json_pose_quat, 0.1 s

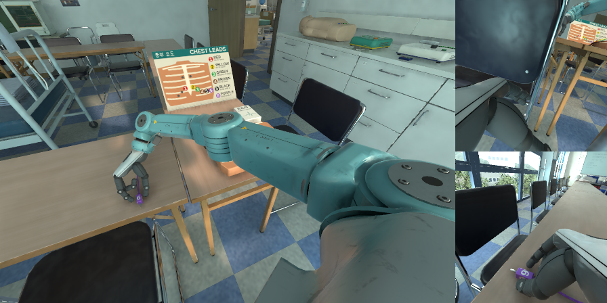R 610 -97 740, -53 19 -83, 34 94 0, 13, tips 15 27 125, 15 67 125, 7 43 74. L 208 114 569, 6 -82 -56, -100 -7 -1, 96, tips 15 12 123, 21 -106 124, 4 -106 125. Base. Head -48 42. Camera 209 -62 1186, 50 -55 -67, -74 -67 0
{"right": {"position": [0.610, -0.097, 0.740], "rotation": [0.290, -0.163, -0.942, -0.050], "gripper": 0.013, "thumb": [0.015, 0.027, 0.125], "index": [0.015, 0.067, 0.125], "middle": [0.007, 0.043, 0.074]}, "left": {"position": [0.208, 0.114, 0.569], "rotation": [0.315, 0.643, -0.607, 0.345], "gripper": 0.096, "thumb": [0.015, 0.012, 0.123], "index": [0.021, -0.106, 0.124], "middle": [0.004, -0.106, 0.125]}, "base": [0.000, 0.000, 0.000], "head": [-0.837, 0.734]}

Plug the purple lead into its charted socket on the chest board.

{"right": {"position": [0.609, -0.097, 0.734], "gripper": 0.006, "thumb": [0.015, 0.033, 0.125], "index": [0.015, 0.063, 0.125], "middle": [0.006, 0.043, 0.073]}}
